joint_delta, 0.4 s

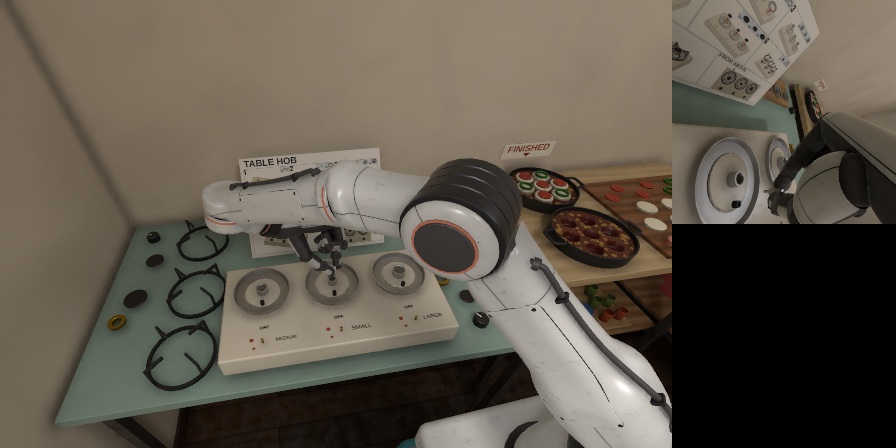R joints -45 42 75 -80 121 52, 526 269 170, -35 -39 -85, 62 -78 9, 0, tips 22 54 176, 24 79 178, 9 64 89, -14 61 79, -32 60 72. Torso joints 516. Base. Camera 24 366 762, 73 -15 -67, -20 -98 0

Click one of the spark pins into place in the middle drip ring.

R504540487528510536500t502511497i501490497m500500500r500500500l501500500 B500500500
